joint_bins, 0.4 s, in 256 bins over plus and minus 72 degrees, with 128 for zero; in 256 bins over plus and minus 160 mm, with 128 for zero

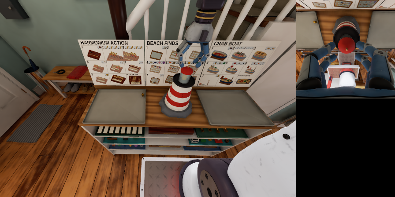R joints -1 4 109 1 66 90, 718 13 317, 0 1 -100, 2 -100 -1, 51, tips 19 -33 147, 18 34 147, -18 34 147, -18 -33 147. Torso joints 404. Base. Camera 292 191 552, 66 1 -76, 2 -100 0

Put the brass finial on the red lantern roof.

113 136 119 128 129 91 60 128 134 128 128 122 128 128 122 128 128 133 128 128 128 128 128
